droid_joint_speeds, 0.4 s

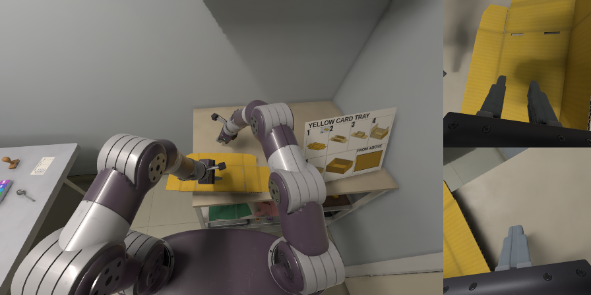R joints -13 52 9 75 42 28 85, 601 6 57, 27 38 -88, 94 -32 15, 0. L joints -16 -9 76 91 116 23 -14, 406 10 59, 39 -47 -79, -89 2 -45, 36. Torso joints 663. Base. Camera 17 0 733, 62 -1 -78, -1 -100 0

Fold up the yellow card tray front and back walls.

[0.00, 0.01, -0.02, -0.01, -0.03, 0.01, 0.06, 1.00, 0.00, -0.01, 0.00, 0.00, 0.00, 0.00, 0.00, 0.62, 0.000, 0.000, 0.000, 0.000]
